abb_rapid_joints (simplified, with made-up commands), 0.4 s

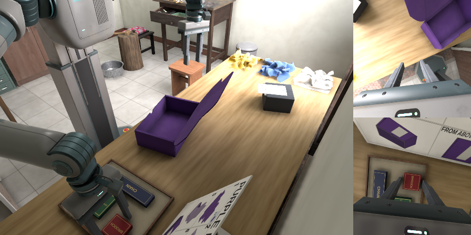R joints 60 60 -70 83 -108 73 -155, 652 -512 29, 17 -1 -99, -5 -100 0, 72. L joints 98 44 -103 123 91 -75 57, 504 164 178, 1 -11 -99, -38 -92 9, 56. Torso joints 735. Base. Camera 950 -649 617, -43 64 -63, 85 53 -4
T_ROB_R: MoveAbsJ [60.0,60.4,-69.7,82.8,-107.8,72.8,-155.4], v10, fine, tool0;
T_ROB_R: g_MoveTo 71.8;
T_ROB_L: MoveAbsJ [98.0,43.7,-102.6,123.3,91.2,-74.6,56.6], v10, fine, tool0;
T_ROB_L: g_MoveTo 55.8;
Set_torso [735.3];
Set_base [0.0,0.0,0.0];

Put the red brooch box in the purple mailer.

T_ROB_R: MoveAbsJ [59.9,60.3,-69.8,82.6,-107.8,72.7,-155.5], v10, fine, tool0;
T_ROB_R: g_MoveTo 45.8;
